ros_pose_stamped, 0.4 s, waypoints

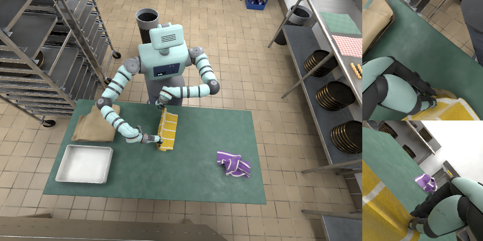R 595 -161 122, 10 33 -94, 28 90 34, 0, tips 12 30 105, 18 39 105, 4 38 106. L 346 -82 123, 11 32 -94, 28 90 34, 0, tips 13 -32 105, 19 -42 105, 3 -40 105. Base. Camera 930 -180 1147, -40 17 -90, 27 96 7
right_pose: {position: {x: 0.5954, y: -0.1605, z: 0.1219}, orientation: {x: 0.149, y: 0.974, z: 0.172, w: 0.025}}
right_gripper: {position: 0.0000}
right_thumb: {thumb_x: 0.0123, thumb_y: 0.0299, thumb_z: 0.1046}
right_index: {index_x: 0.0181, index_y: 0.0394, index_z: 0.1046}
right_middle: {middle_x: 0.0041, middle_y: 0.0385, middle_z: 0.1058}
left_pose: {position: {x: 0.3459, y: -0.0820, z: 0.1227}, orientation: {x: 0.150, y: 0.974, z: 0.170, w: 0.028}}
left_gripper: {position: 0.0000}
left_thumb: {thumb_x: 0.0130, thumb_y: -0.0320, thumb_z: 0.1048}
left_index: {index_x: 0.0194, index_y: -0.0418, index_z: 0.1053}
left_middle: {middle_x: 0.0027, middle_y: -0.0399, middle_z: 0.1052}
base: {forward: 0.0000, left: 0.0000, turn_left: 0.000}

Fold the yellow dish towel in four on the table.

right_pose: {position: {x: 0.6107, y: -0.1139, z: 0.1702}, orientation: {x: 0.149, y: 0.974, z: 0.168, w: 0.029}}
right_thumb: {thumb_x: 0.0145, thumb_y: 0.0508, thumb_z: 0.0963}
right_index: {index_x: 0.0158, index_y: 0.0278, index_z: 0.0990}
right_middle: {middle_x: 0.0043, middle_y: 0.0322, middle_z: 0.1020}
left_pose: {position: {x: 0.3610, y: -0.0349, z: 0.1710}, orientation: {x: 0.150, y: 0.973, z: 0.172, w: 0.026}}
left_thumb: {thumb_x: 0.0149, thumb_y: -0.0535, thumb_z: 0.0960}
left_index: {index_x: 0.0157, index_y: -0.0275, index_z: 0.0982}
left_middle: {middle_x: 0.0036, middle_y: -0.0342, middle_z: 0.1019}
base: {forward: -0.0003, left: -0.0009, turn_left: 0.001}
